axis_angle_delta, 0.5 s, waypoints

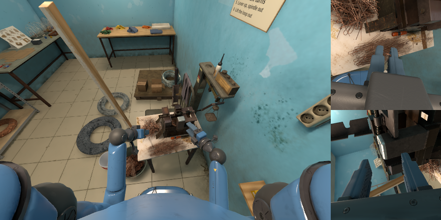R 468 -148 298, 86 45 -25, -22 -11 -97, 50. L 443 120 286, 52 -38 -77, -16 -92 35, 11. Base. Head 0 50. Camera 106 0 907, 64 0 -77, 0 -100 0

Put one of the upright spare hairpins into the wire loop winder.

right position: 4.7 -7.3 2.2; rotation: 0.39 -0.53 -0.75 6.7
left position: 2.3 -1.6 0.8; rotation: -0.58 0.53 0.62 36.6; gripper: 0.6
base: 0.0 0.0 0.0
